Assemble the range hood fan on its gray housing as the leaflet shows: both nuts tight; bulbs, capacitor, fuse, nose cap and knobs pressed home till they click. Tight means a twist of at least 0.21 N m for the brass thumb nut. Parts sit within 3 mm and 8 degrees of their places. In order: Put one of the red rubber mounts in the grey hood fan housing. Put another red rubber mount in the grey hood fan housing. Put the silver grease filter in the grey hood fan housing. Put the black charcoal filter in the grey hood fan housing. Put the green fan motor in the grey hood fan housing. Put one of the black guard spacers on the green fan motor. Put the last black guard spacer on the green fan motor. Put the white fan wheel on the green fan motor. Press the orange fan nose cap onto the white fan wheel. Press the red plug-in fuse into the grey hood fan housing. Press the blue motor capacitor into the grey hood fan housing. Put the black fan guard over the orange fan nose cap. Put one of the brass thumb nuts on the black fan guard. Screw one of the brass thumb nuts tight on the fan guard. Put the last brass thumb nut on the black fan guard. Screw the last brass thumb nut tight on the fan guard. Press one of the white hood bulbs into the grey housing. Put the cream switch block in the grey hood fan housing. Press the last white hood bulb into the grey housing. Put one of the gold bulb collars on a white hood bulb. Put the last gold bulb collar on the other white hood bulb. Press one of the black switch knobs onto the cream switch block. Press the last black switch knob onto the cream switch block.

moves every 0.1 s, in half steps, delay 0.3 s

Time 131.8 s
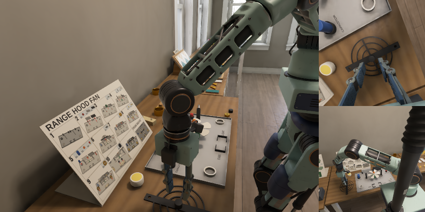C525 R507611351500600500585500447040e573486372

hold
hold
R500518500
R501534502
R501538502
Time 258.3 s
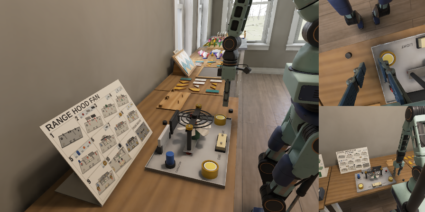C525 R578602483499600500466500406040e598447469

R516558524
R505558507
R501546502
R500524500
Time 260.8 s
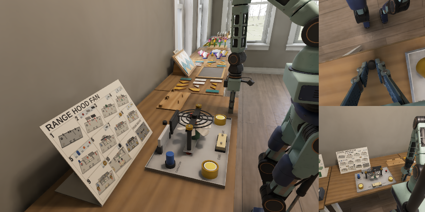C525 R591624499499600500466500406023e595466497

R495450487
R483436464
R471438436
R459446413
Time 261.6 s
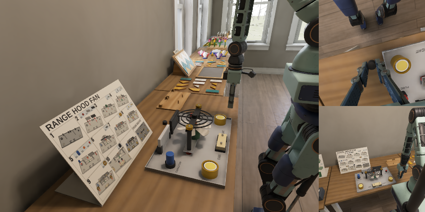C525 R584608483499600501466500406023e596452478

R447498388
R448498387e487506397
R452500390e493510401
R454508400e491518417
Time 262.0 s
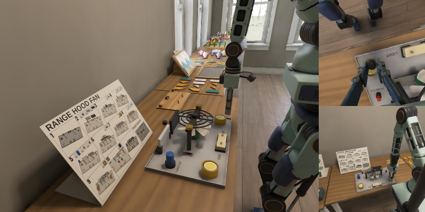C525 R573605459500600501466500406023e591449455

R460518415e486524434
R475528445e479528465
R487532473e475528491
R495520493e483516505
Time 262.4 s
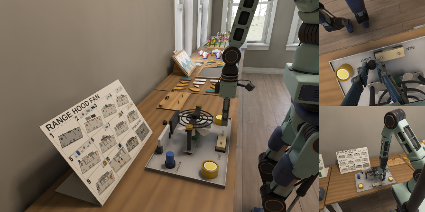C525 R563606436500600501466500406023e589452432

R498506501498500501500e494504507
R502500499
hold
hold
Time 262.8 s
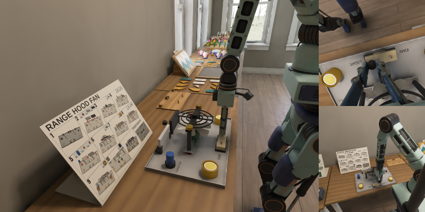C525 R560611431499600500466500406023e584457427

hold
R500502500
R500508500
R500512500
R500510500
R498510501
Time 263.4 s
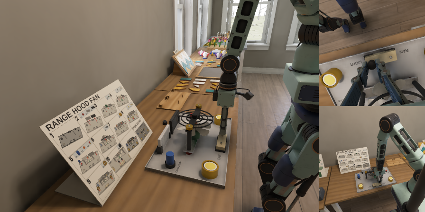C525 R560612430499600500466499406023e584457427

R498510501
R500510500
R502510499
R500512500
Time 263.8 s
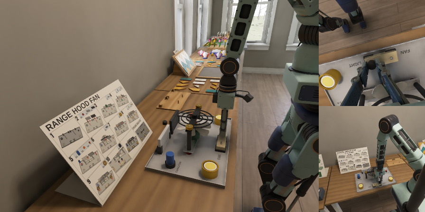C525 R560614430499600500466499406023e582459428

R500512500
R500516500
R500522500
R500500500
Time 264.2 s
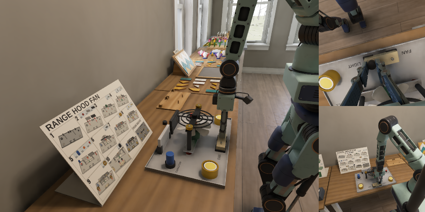C525 R560616430499600500466499406023e581461428

hold
hold
R500500500
hold
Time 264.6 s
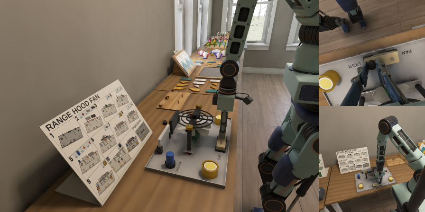C525 R560616430499600500466499406023e581461428

hold
R500500500500500500511
hold
R498500501
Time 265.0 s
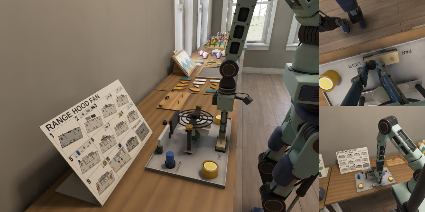C525 R560616430499600500466499406023e581461428

hold
R500494500
R500472500
R498448501
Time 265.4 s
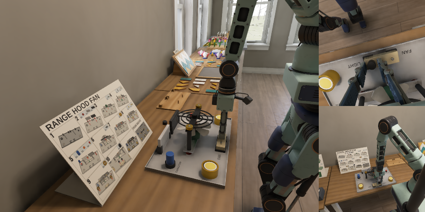C525 R560616430499600500466499406034e581461428

R495422504
R490406506500500500506
R485412511
R477428518
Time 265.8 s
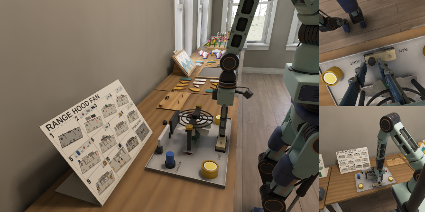C525 R559608431499600499466499406034e585456427

R459448530
R436462544
R419478556
R406484565
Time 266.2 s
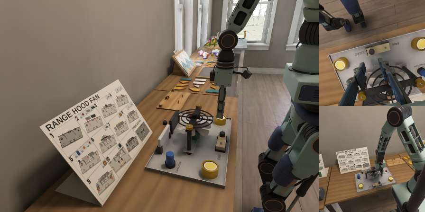C525 R555590434499600499466499406040e600445427

R401494570
R404504571
R407518567e435554521
R406528565
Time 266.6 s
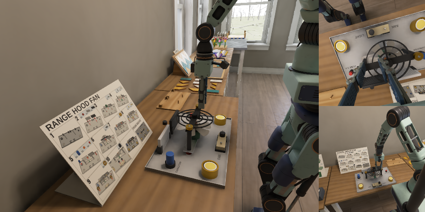C525 R537585446500600499466499406040e594448431

R409544562
R414558560
R425566553
R434568545
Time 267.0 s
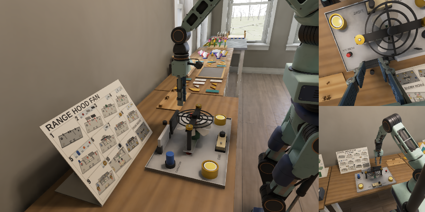C525 R516589461500600499466500406040e580460437

R453572533
R469572519
R485558506
R494542502
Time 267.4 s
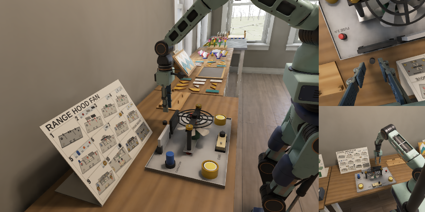C525 R501604472501600499466500406040e566478445

R499522498
hold
hold
hold
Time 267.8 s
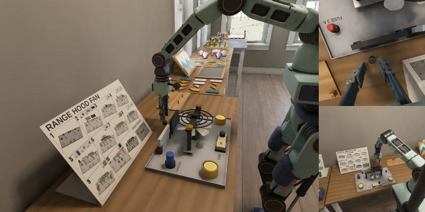C525 R498615474500600499466500406040e561490449

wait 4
R502510499
R502522499
R500530500
R499530498
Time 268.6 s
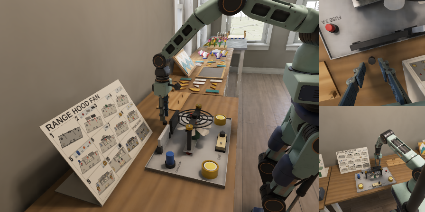C525 R498615473499600500466499406040e561490448

R499524498
R500518500
R500510500
hold
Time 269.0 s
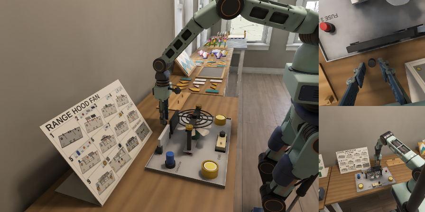C525 R498621473499600500466499406040e560493449

hold
R500500500500500500472
hold
hold
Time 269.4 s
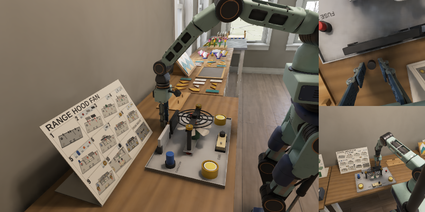C525 R498623473499600500466499406040e559495449

hold
hold
hold
hold
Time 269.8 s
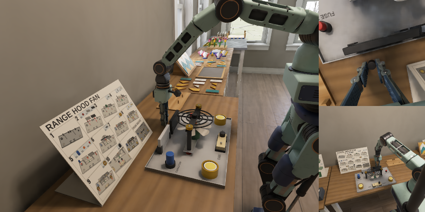C525 R498623473499600500466499406023e559495449

hold
R503476497
R508448492
R518420482
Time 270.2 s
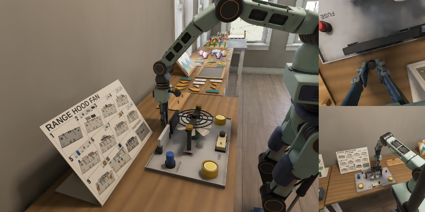C525 R498623473499600500466499406023e559495449

R529408471
R539404460e543414458
R551412451
R562424437
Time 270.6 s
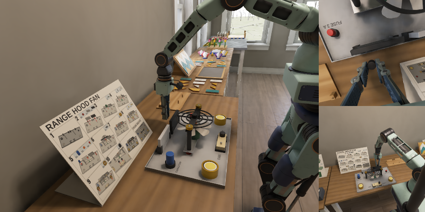C525 R501611470498600500466499406023e563486447

R571436427
R577454420
R581466418
R583476418
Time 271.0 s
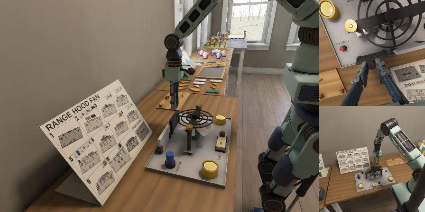C525 R515591457498600500466499406023e578462436

R584484415
R582498416
R581512418
R576522423
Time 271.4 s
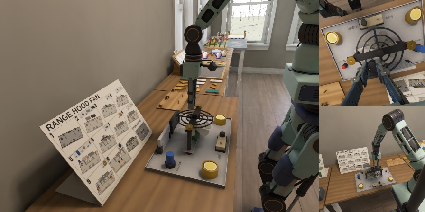C525 R530586441498600500466499406023e588453430

R568530430
R548544449
R529558471
R517574484
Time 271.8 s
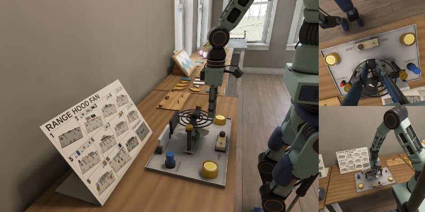C525 R548589423499600500466499406023e599447422

R511578489
R507566491
R504544494
R504522498
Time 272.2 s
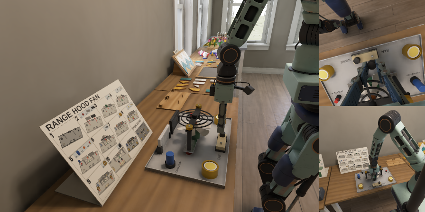C525 R554603417500600500466500406023e594452417

hold
hold
hold
hold
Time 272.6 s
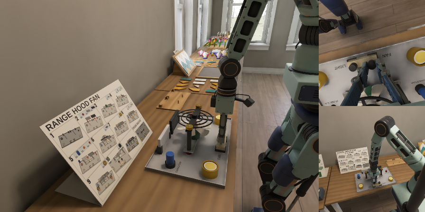C525 R555611416499600500466499406023e587459416

R500504500
R500510500
R500512500
R498510501
R498510501
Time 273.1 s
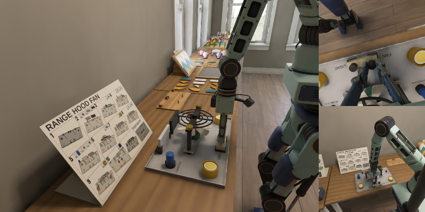C525 R555612416499600499466499406023e586459417

R500510500
R500510500
R500512500
R500512500
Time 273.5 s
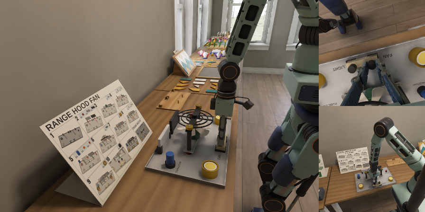C525 R555614416499600499466499406023e584461417

R500514500
R500518500
R500520500
R500500500
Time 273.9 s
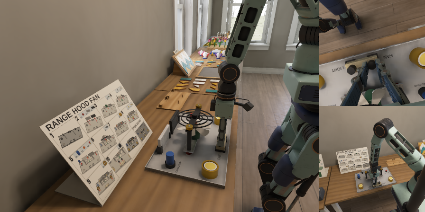C525 R555615416499600499466499406023e583463417

hold
hold
hold
hold
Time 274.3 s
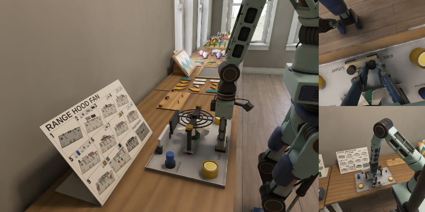C525 R555615416499600499466499406023e583463417

hold
R500502500500500500511
hold
hold
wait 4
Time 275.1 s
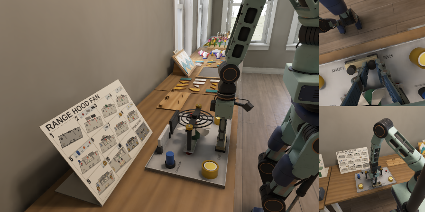C525 R555616416499600499466499406023e583463417

hold
R500488500
R500464500
R500434500500500500536
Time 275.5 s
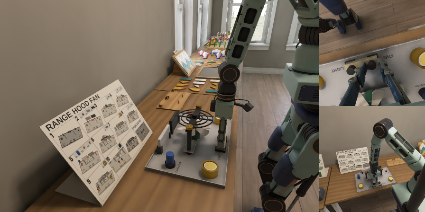C525 R555616416499600499466499406034e583463417

R500404500
R500388500
R502384499
R503400501
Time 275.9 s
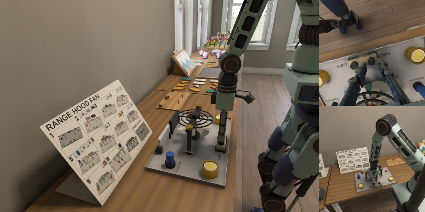C525 R555606416499600499466499406036e589457417

R500426500
R498454501
R498480501
hold
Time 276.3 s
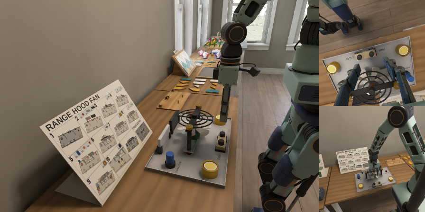C525 R555582416499600499466498406070e607443421

hold
hold
hold
hold
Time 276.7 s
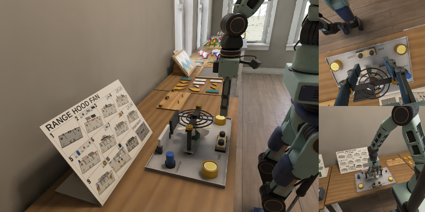C525 R555578416499600499466499406070e611441422

hold
hold
hold
hold
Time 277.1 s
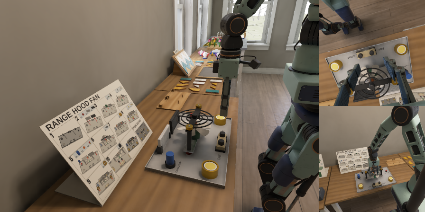C525 R555578416499600499466499406070e611441422

hold
hold
hold
hold
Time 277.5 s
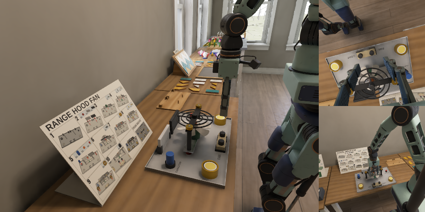C525 R555578416499600499466499406070e611441422

done
